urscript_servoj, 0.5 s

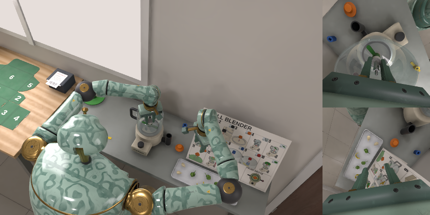R joints 135 64 -109 107 -114 120 -134, 463 -342 200, 0 0 -100, 71 70 0, 48. L joints 118 -3 -102 69 142 -102 142, 522 -59 141, 1 0 -100, -67 75 0, 25. Torso joints 252. Base. Camera -243 -409 1318, 58 22 -78, 42 -91 5
servoj([2.3646, 1.1136, -1.9019, 1.8640, -1.9853, 2.0974, -2.3383]) # right
rq_move(144) # right
servoj([2.0657, -0.0451, -1.7752, 1.1979, 2.4756, -1.7885, 2.4845]) # left
rq_move(198) # left
set_torso([0.252])
set_base([0.000, 0.000, 0.0000])

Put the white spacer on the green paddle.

servoj([2.3642, 1.1133, -1.9022, 1.8628, -1.9852, 2.0972, -2.3390]) # right
servoj([2.0564, -0.0452, -1.7796, 1.2000, 2.4632, -1.7772, 2.4856]) # left
rq_move(255) # left
set_base([0.000, 0.000, 0.0001])
